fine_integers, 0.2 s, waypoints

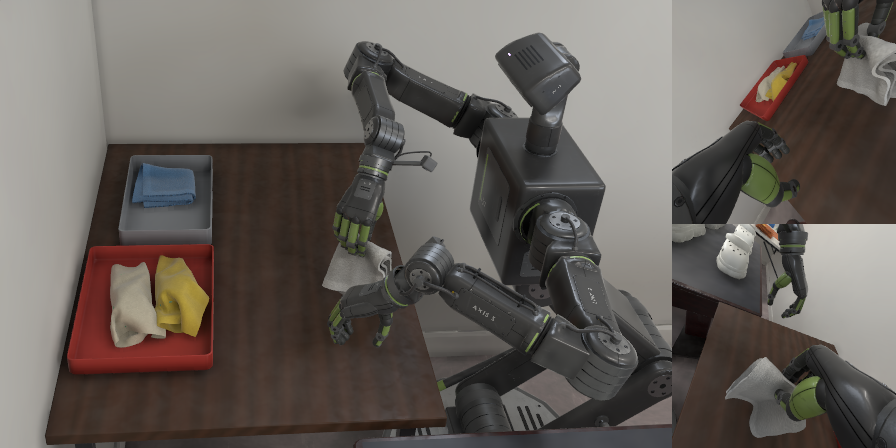R 377 87 951, 3 3 -100, 48 88 4, 5, tips 15 41 122, 19 61 125, 4 62 125, -13 57 122, -28 57 109. L 411 322 930, 0 -1 -100, -87 50 0, 39, tips 15 -20 125, 21 -74 125, 4 -74 125, -13 -75 122, -28 -77 109. Base. Camera 647 1441 1935, -13 -82 -56, -99 12 6
37719,8705,95073,7713,30265,493,550,1500,4073,12196,1877,6091,12506,410,6156,12500,-1300,5659,12220,-2798,5736,10935,41111,32161,93001,15674,-27130,119,3936,1511,-1963,12461,2105,-7376,12517,403,-7422,12520,-1280,-7468,12170,-2783,-7664,10910,0,0,0

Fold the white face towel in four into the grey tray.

37968,8565,95357,8009,30190,447,0,1969,6758,10803,2015,4222,11795,403,5245,12159,-1286,5563,12187,-2788,5795,10937,41108,32187,92990,15678,-27125,117,3971,1522,-1930,12465,2102,-7395,12520,402,-7351,12474,-1277,-7475,12166,-2777,-7684,10909,22,-2,-1
